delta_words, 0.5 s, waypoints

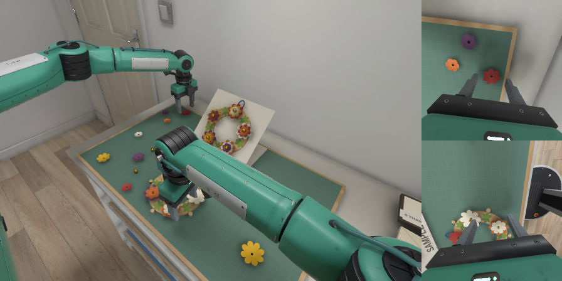R -67 508 331, -1 100 1, -52 1 -85, 71. L -109 525 844, -1 100 0, 70 1 71, 64. Base. Camera 574, 1 65 76, 100 -1 0

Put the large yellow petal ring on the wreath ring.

R right 167 down 7 near 104 tipnear 1 cw 7 L right 0 B500500500
